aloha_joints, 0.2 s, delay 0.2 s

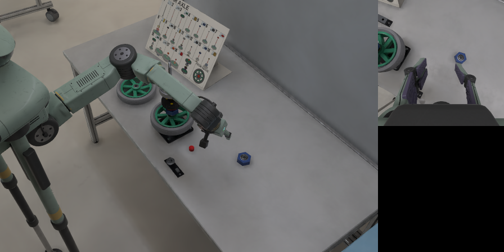R joints 11 105 92 90 103 99 72, 646 -443 179, 49 9 -87, 16 -99 -1, 64. Torso joints 606. Base. Camera -209 -959 1334, 53 40 -75, 60 -80 0
[0.199, 1.829, 1.606, 1.572, 1.805, 1.720, 1.249, 0.53, 0.606, 0.000, 0.000, 0.000]

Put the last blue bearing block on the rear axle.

[0.428, 1.711, 1.716, 1.159, 1.880, 1.655, 1.259, 0.53, 0.606, 0.000, 0.000, 0.000]
